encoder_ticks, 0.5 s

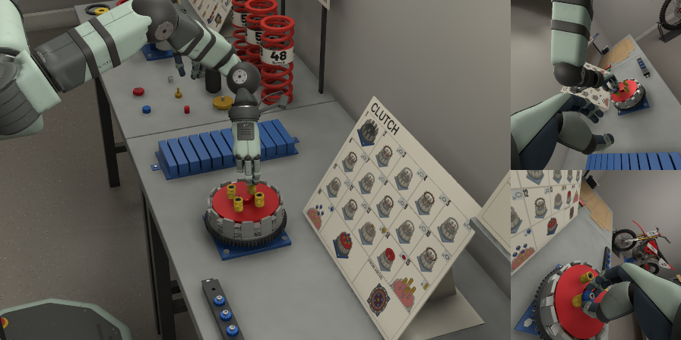R joints 112 -10 21 71 71 -42 76, 517 -218 123, 0 -1 -100, -30 -95 1, 15, tips 11 24 104, 20 51 105, 5 51 104, -8 36 47. L joints 139 28 30 117 -6 -11 -54, 458 32 253, -5 -26 -97, -51 84 -20, 29, tips 13 -18 105, 20 -60 105, 5 -60 106, -8 -34 55. Torso joints 698. Base. Camera 95 -1469 1054, 27 78 -57, 94 -33 -1
3325,1940,2286,2855,2860,1567,2916,15,11,24,104,20,51,105,5,51,104,-8,36,47,3632,2367,2389,3376,1983,1920,1435,29,13,-18,105,20,-60,105,5,-60,106,-8,-34,55,698,0,0,2048

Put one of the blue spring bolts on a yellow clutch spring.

3157,1891,1932,2500,2705,922,3338,0,15,36,101,19,44,103,5,48,104,-8,36,47,3630,2366,2389,3373,1982,1918,1436,29,13,-18,105,20,-60,105,5,-60,106,-8,-34,55,698,0,0,2048
